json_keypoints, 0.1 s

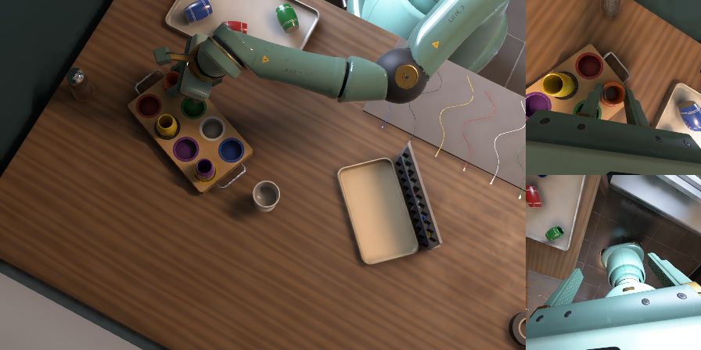R 412 17 230, 0 0 -100, 0 -100 0, 110. L 712 317 47, 47 -17 -87, -34 -94 0, 37. Camera 680 843 1324, -8 -24 -97, -99 16 4
{"right": {"points": [412.3, 16.7, 349.7, 412.1, 81.7, 229.7, 412.0, -48.3, 229.7]}, "left": {"points": [656.3, 337.1, 151.3, 702.9, 290.3, 47.2, 722.0, 343.9, 47.2]}}

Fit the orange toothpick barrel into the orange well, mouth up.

{"right": {"points": [412.2, 16.8, 349.7, 412.1, 81.7, 229.7, 412.1, -48.3, 229.7]}, "left": {"points": [655.9, 337.0, 147.0, 708.7, 307.5, 42.9, 715.4, 326.4, 42.9]}}
